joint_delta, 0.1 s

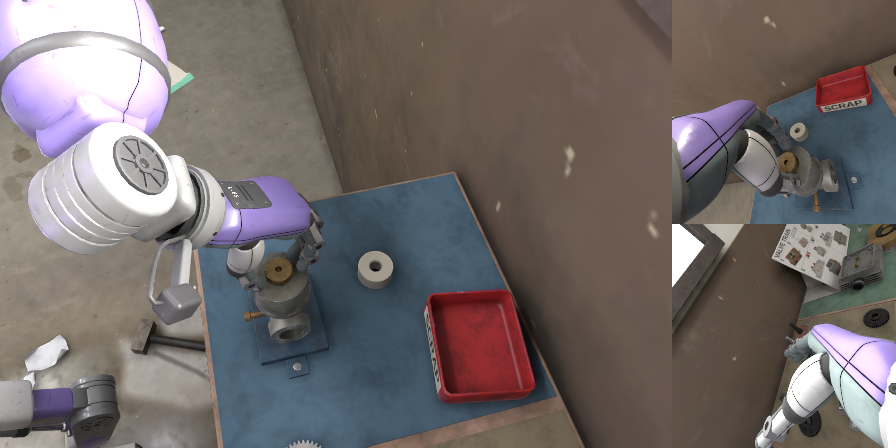R joints 88 107 -28 141 -116 66 -18, 467 -352 270, 88 37 -29, 26 -90 -36, 96, tips 15 -12 123, 21 106 124, 4 106 125, -13 107 122. L joints 153 16 -101 110 81 -92 111, 491 -15 130, 0 0 -100, -95 -32 0, 33, tips 16 -23 125, 24 -71 126, 6 -71 126, -10 -40 61. Torso joints 321. Camera 470 -281 611, 16 52 -84, 96 -28 1

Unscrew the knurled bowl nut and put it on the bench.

R499499498501497500502500 L473599519561446648240500t499500500m500500500r500500503 T501
